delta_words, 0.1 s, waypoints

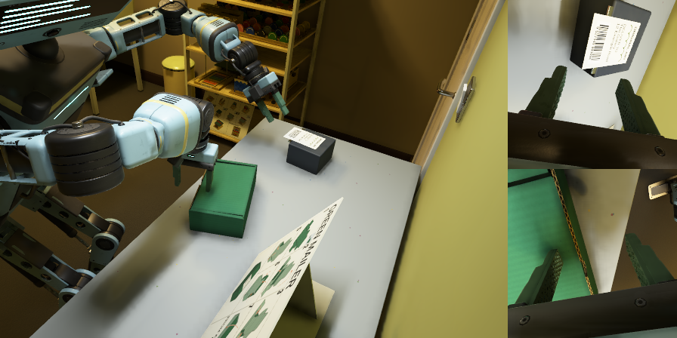R -114 624 723, -4 100 1, -99 -4 14, 70. L 114 571 1015, 57 74 -36, 62 -67 -40, 55. Base. Camera 705, 4 62 79, 100 -7 0

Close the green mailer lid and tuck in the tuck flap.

R left 1 up 1 tipleft 2 L right 0 tipaway 0
